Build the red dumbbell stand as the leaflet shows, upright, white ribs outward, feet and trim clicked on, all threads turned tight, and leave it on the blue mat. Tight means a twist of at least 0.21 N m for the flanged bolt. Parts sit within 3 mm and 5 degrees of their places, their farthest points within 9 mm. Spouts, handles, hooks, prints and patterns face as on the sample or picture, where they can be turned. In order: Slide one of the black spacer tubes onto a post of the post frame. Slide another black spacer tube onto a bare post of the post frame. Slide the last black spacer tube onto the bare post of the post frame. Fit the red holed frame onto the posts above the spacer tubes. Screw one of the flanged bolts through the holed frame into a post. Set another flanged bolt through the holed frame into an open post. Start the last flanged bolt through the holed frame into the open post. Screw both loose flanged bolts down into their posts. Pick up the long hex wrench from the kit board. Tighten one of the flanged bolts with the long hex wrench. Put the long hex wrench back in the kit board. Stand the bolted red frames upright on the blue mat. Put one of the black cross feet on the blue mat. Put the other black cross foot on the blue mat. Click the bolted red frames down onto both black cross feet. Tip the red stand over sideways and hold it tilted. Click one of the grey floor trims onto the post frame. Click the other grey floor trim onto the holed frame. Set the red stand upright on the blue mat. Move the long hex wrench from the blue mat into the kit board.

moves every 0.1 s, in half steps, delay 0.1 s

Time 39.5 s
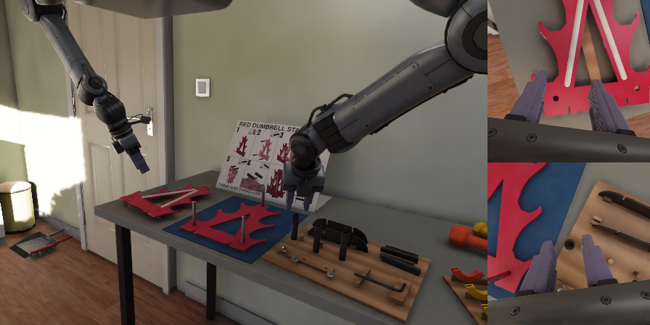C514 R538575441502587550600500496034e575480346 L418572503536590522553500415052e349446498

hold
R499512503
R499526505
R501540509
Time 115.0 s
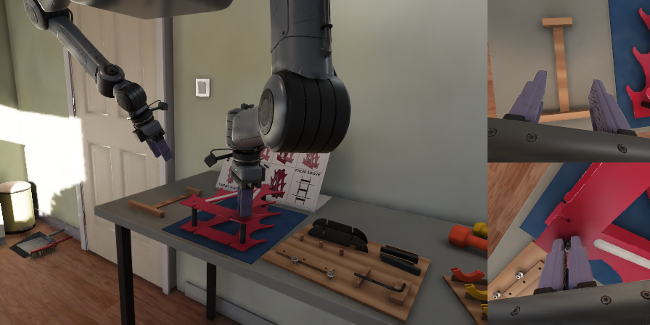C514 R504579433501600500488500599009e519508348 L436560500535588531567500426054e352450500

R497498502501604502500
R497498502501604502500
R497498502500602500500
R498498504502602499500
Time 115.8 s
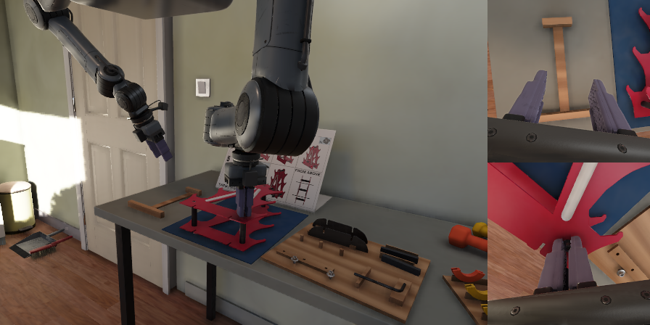C514 R503579433500600499599500511009e510510355 L436560500535588531567500426054e352450500

R500498504502604499500e484500508
R500498504502598499500
R502498503502574499500e464500514
R502498503502546499500
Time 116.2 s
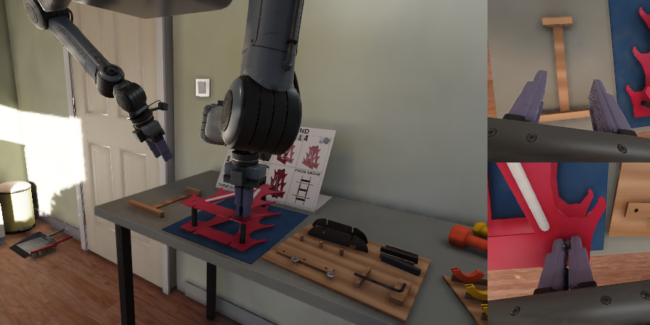C514 R503579433500600499581499441009e504510358 L436560500535589531567500426054e352450500

R502496503502520499500
hold
hold
R502498503500492500510
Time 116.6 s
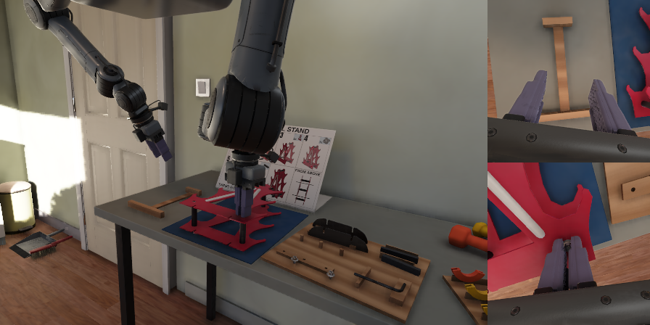C514 R503579433500600499572499430009e502510358 L436560500535589531567500426054e352450500

R502498503500482500507
R502496503502466499500
R502498503502448499500
R502498503500422500500
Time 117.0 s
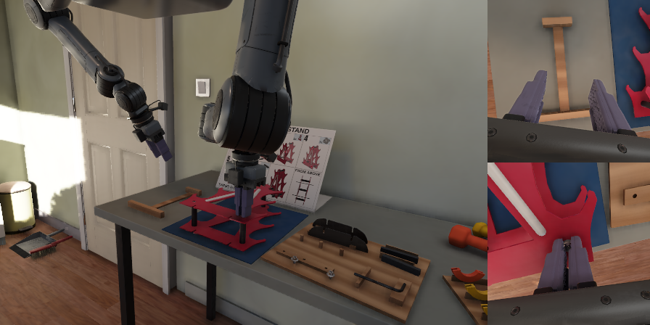C514 R503579433500600499583499445010e506510357 L436560500535589531567500426054e352450500

R501498502500402500500e547496474
R501500497500394500500
R498500497501390502500
R497500499501390502500
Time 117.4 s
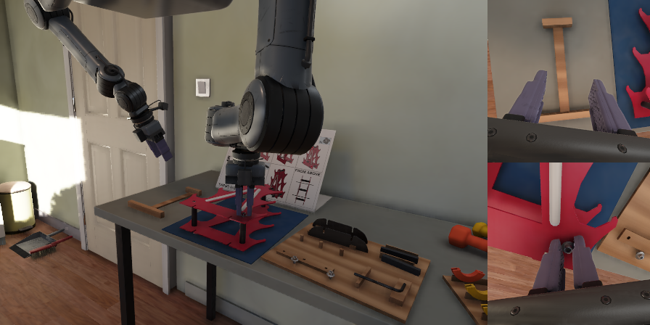C514 R504579434501600499599499516016e514509352 L436560500535588531567500426054e352450500

R500500500500394500500
R502500499500394500500
R500498500501392502500
R497500499498392501500
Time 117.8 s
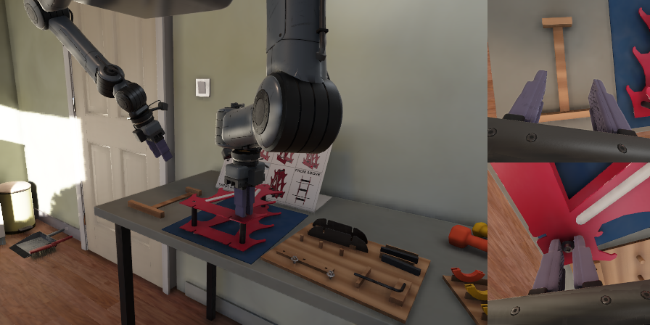C514 R504579434501600500555500584016e518508348 L436560500535588531567500426054e352450500

R498500501500394500500
R501500502500394500500
R499500498500392500500
R500500500500392500500
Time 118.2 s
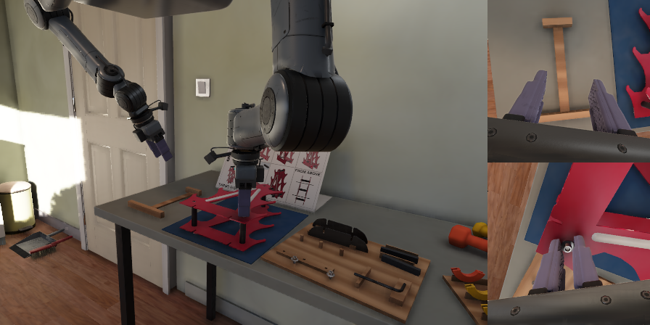C514 R503579433501600500475500597016e521507347 L436560500535588531567500426054e352450500

R500500500498394501500
R500500500498394501500
R498500501499392503500
R500500500501392502500
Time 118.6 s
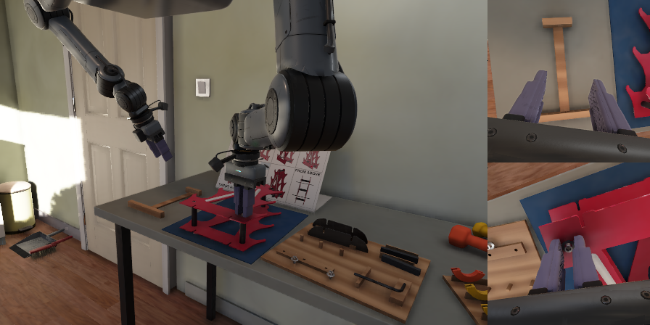C514 R503579434501600500412501547016e521507347 L436560500535588531567500426054e352450500

R500500500500392500500
R500500500500392500500
R499500503500392500500
R497500499500392500500
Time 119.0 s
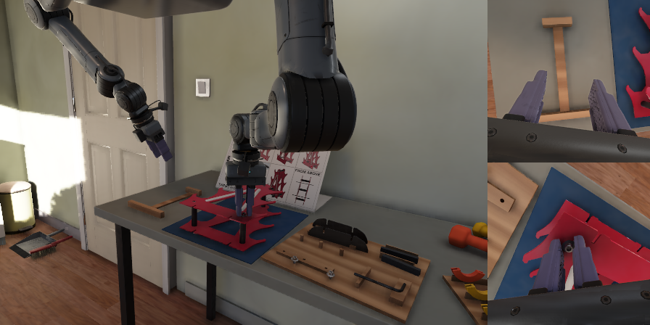C514 R503579434500600500406500467016e522508349 L436560500535588531567500426054e352450500

R502500499500394500500
R500500500498394501500e505510532
R498500501498392501500
R500500500500392500500
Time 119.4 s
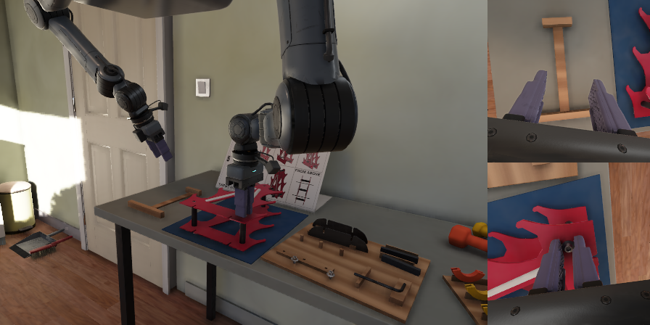C514 R503579434500600500461500408016e525510355 L436560500535588531567500426054e352450500

R501500497500398500500e509504518
R501502497500424500500e497502507
R496502498498452501500
R497502499500478500500
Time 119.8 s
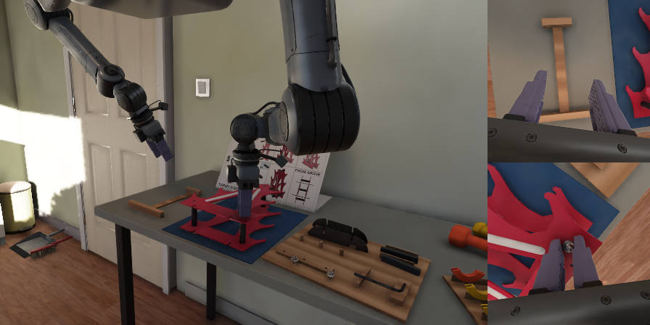C514 R503579433500600500526500403016e526510358 L436560500535589531567500426054e352450500

R498500501500494500500
R502500499
hold
R500500500500502500484
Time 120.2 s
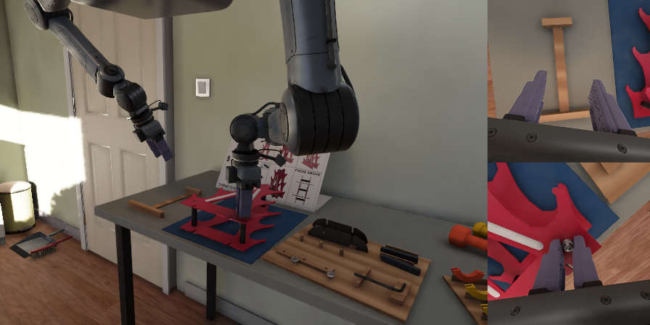C514 R503579433500600500532500405016e527510359 L436560500535588531567500426054e352450500

R501500502500508500500
R500500500500516500500
R500500500500532500500
R500500500500548500500
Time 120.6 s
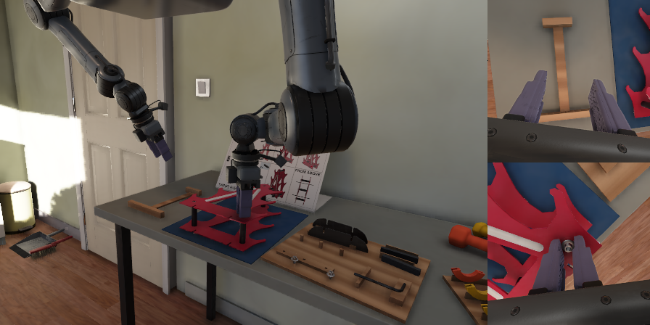C514 R503579433500600500523500403009e526510357 L436560500535588531567500426054e352450500

R500500500500572500500
R500500500500592500500
R499500498500600500500
R499500498500602500500
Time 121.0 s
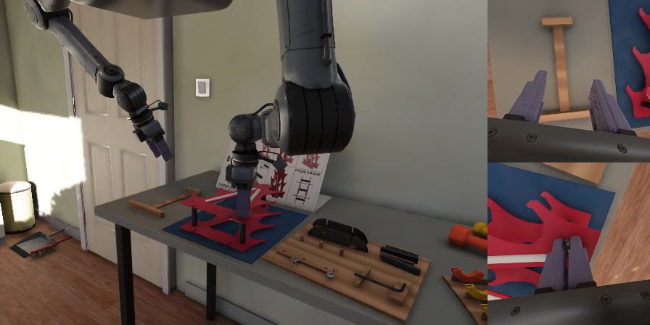C514 R503579434500600500465500406008e523509352 L436560500535588531567500426054e352450500

R499500498500602500500
R499498498500602500500
R499498498500602500500
R498498497500604500500
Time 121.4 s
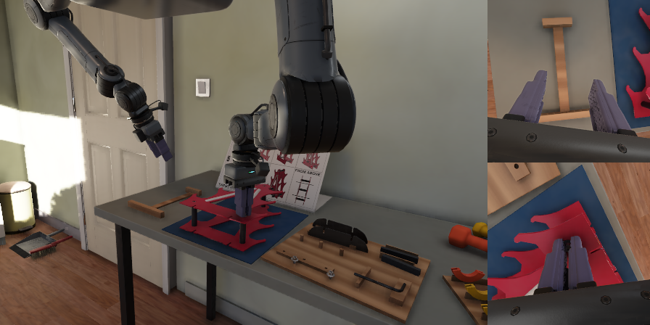C514 R503579434500600500409500458008e522508348 L436560500535588531567500426054e352450500

R498498497500604500500
R498498497498602501500
R496498498498602501500
R496498498500602500500
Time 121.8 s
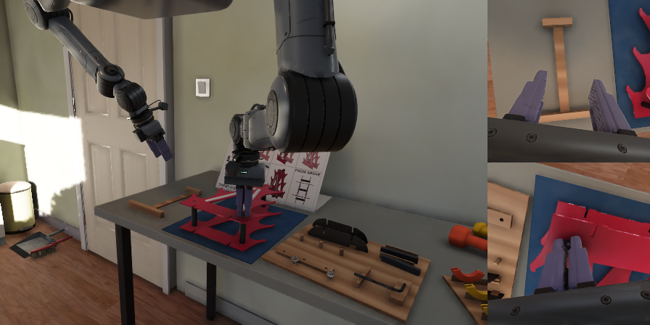C514 R504579434500600500406500534008e521508346 L436560500535588531567500426054e352450500

R496498498500602500500
R497498499500602500500
R497498499500602500500
R497498499501602502500
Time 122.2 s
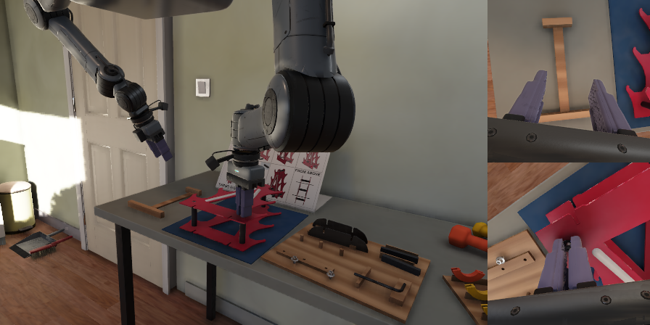C514 R504580433501600500457500590008e520508347 L436560500535588531567500426054e352450500

R496498500501602502500
R496498500500602500500
R496498500500602500500
R497498502501602502500
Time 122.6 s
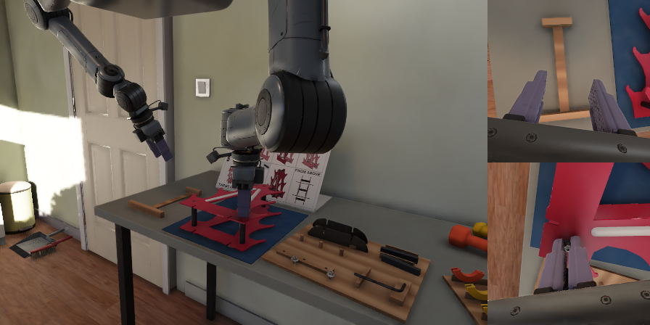C514 R504580433501600500533500594008e517509349 L436560500535588531567500426054e352450500

R497498502501602502500
R497498502500602500500
R498498504502602499500
R498498504502602499500e471502518
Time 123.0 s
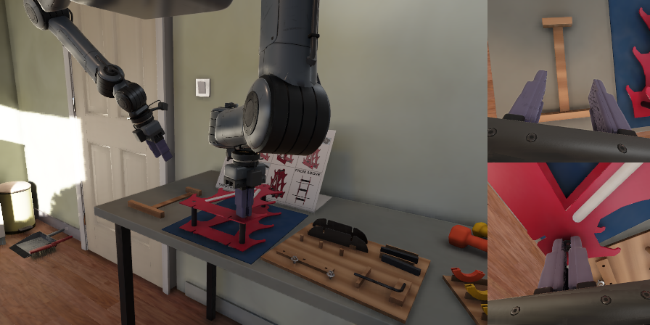C514 R503580433500600499590500544008e513510353 L436560500535588531567500426054e352450500

R499498503502604499500e471502513
R499498503502604499500e480502510
R499498503502602499500e474502511
R500498504502598499500
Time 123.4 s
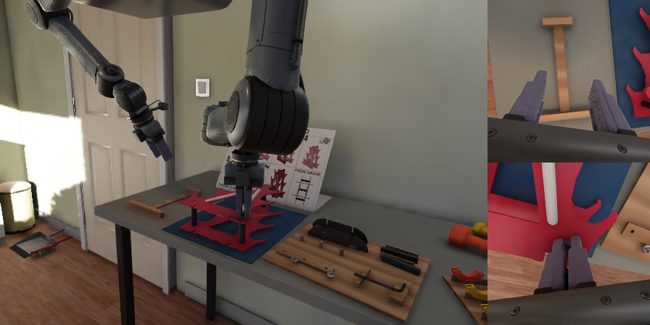C514 R503580433500600499595499468008e507510356 L436560500535589531567500426054e352450500

R500498504500574500500
R499498503500544500500
R501498502502520499500
hold
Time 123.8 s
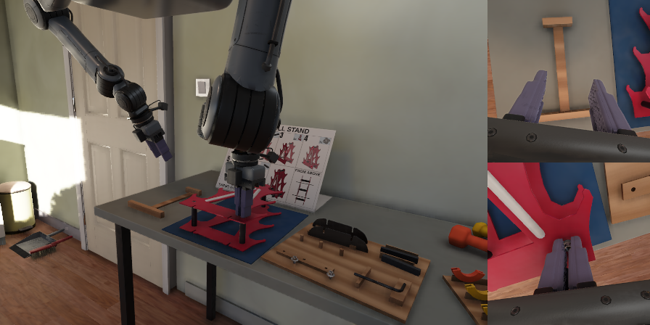C514 R503580433500600499569499428008e498509358 L436560500535588531567500426054e352450500

hold
R501498502500500500500
hold
R501498502500496500510
R501498502500488500508
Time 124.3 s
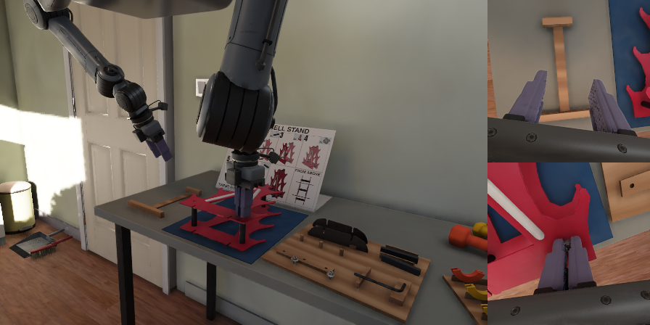C514 R503580433500600499568499427008e498510358 L436560500535589531567500426054e352450500

R501498502500474500500
R501498502500460500500
R501498502500438500500e554504481
R500500500500412500500
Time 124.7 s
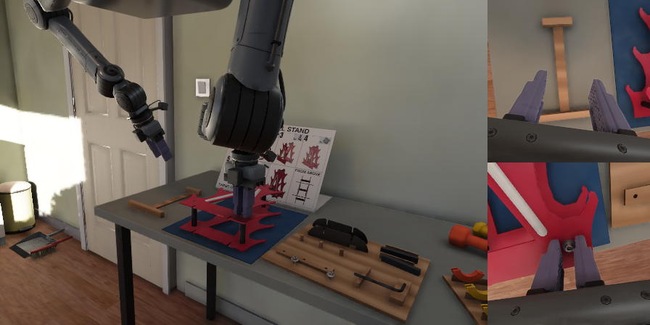C514 R503579434500600500584500446016e506510357 L436559500535588531567500426054e352450500

R501500497500398500500
R500500500501394502500
R499500498499392503500
R499500498500394500500
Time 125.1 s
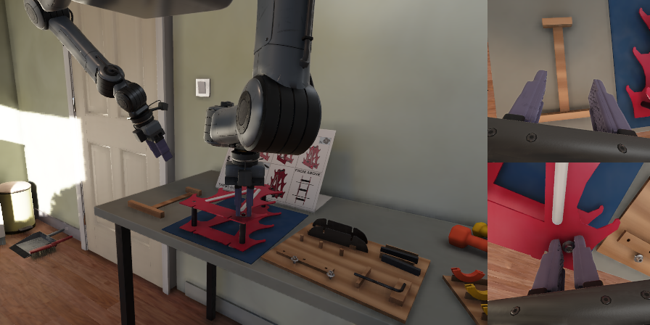C514 R503579433500600500598500521016e514509352 L436560500535588531567500426054e352450500

R500500500500394500500
R500500500500394500500
R498500501501394502500
R500500500501394502500
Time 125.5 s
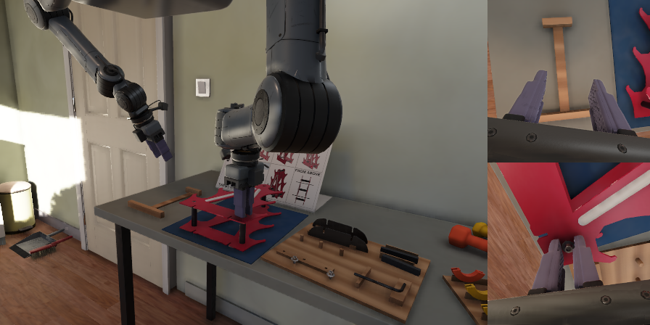C514 R503579433501600500551500586016e518508348 L436560500535588531567500426054e352450500

R500500500500394500500
R500498500500394500500
R500498500498394501500
R498500501498394501500
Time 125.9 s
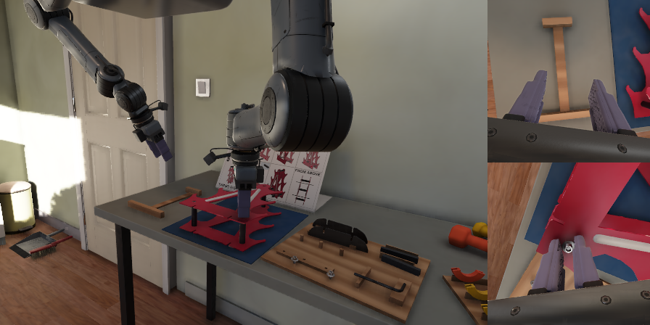C514 R503579433501600500472500596016e520507346 L436560500535588531567500426054e352450500

R498500501500394500500
R500500500500394500500
R500500500501394502500
R500500500501394502500
